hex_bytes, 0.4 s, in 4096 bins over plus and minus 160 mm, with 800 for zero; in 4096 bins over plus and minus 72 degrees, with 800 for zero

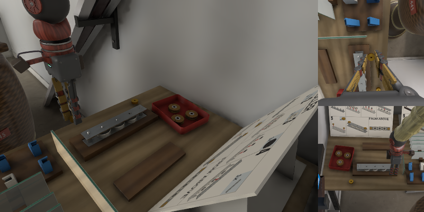R -219 332 435, -1 100 1, -71 -1 70, 24. Camera 418, 3 56 83, 100 -5 0

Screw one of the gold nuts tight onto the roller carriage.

7905E18447FD803800E3E
